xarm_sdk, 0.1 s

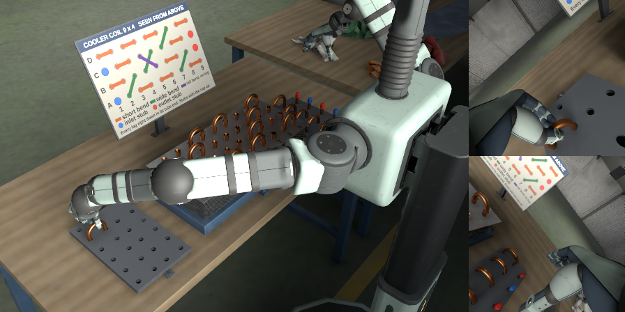R 466 -377 1117, 0 1 -100, 100 1 0, 81, tips 13 -10 103, 18 89 104, 3 90 105, -11 90 102. L 589 470 911, -1 -18 -98, -100 1 1, 7, tips 11 -15 106, 16 -35 98, 4 -35 94, -8 -27 57. Base. Camera -271 883 1838, 51 -59 -63, -75 -66 0
right.set_servo_cartesian([466.1, -376.9, 1116.5, 179.9, -0.3, 90.5])
right.set_gripper_position(850)
right.move_thumb(12.5, -10.4, 103.3)
right.move_index(17.8, 89.0, 104.3)
right.move_middle(3.3, 89.6, 105.3)
right.move_ring(-10.5, 89.9, 102.2)
left.set_servo_cartesian([588.9, 470.0, 911.2, 179.4, -10.4, -90.5])
left.set_gripper_position(74)
left.move_thumb(11.3, -15.3, 105.7)
left.move_index(16.1, -34.8, 97.8)
left.move_middle(4.2, -35.0, 94.3)
left.move_ring(-7.7, -27.3, 56.7)
base.move(0.0, 0.0, 0.0)

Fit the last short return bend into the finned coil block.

right.set_servo_cartesian([465.8, -376.8, 1116.7, 179.9, -0.3, 90.5])
left.set_servo_cartesian([588.0, 466.6, 937.4, 179.4, -10.4, -90.5])
left.set_gripper_position(0)
left.move_thumb(11.5, -21.6, 104.9)
left.move_index(16.4, -33.2, 96.6)
left.move_middle(4.2, -33.1, 92.9)
left.move_ring(-7.7, -27.4, 56.7)
base.move(0.1, -0.1, 0.0)
